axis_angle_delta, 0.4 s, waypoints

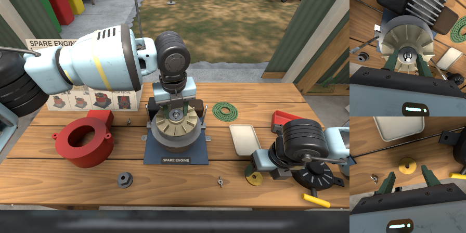R 337 -275 53, 0 -1 -100, 0 -100 1, 70. L 492 -4 165, 3 -5 -100, 18 -98 6, 48. Base. Head 0 52. Camera 180 -1 545, 62 0 -79, 0 -100 0

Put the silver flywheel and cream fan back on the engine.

right position: 0.0 0.1 0.1; rotation: -0.05 0.18 -0.98 0.9
left position: 0.2 -0.2 0.2; rotation: -0.89 -0.41 0.21 2.4; gripper: 3.2
base: 0.0 0.0 0.0
